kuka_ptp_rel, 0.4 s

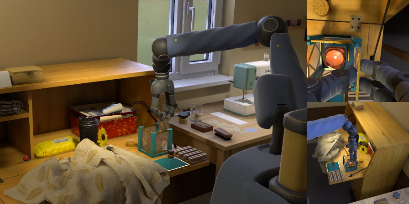R joints 144 8 -133 88 -69 51 -122, 785 -50 157, 1 -10 -100, 14 -98 10, 0, tips 0 -10 176, 15 9 178, -15 10 178. Torso joints 287. Base. Camera -823 900 740, 84 -47 -27, -48 -88 3

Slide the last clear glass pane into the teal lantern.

PTP_REL {A1 -2.46, A2 1.18, A3 1.04, A4 2.51, A5 1.59, A6 -3.58, A7 3.07}
